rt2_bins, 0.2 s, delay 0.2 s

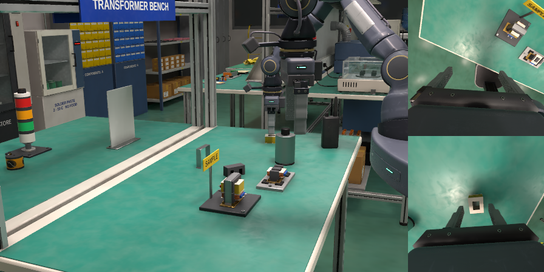R 408 -464 50, -1 0 -100, -14 -99 0, 58. L 438 263 238, 0 0 -100, 0 -100 0, 110. Base. Camera 569 1132 429, 5 -97 -24, -100 -4 -2

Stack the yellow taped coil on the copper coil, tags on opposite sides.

0 128 128 118 128 128 128 135 128 128 128 128 128 128 0 128 128 128
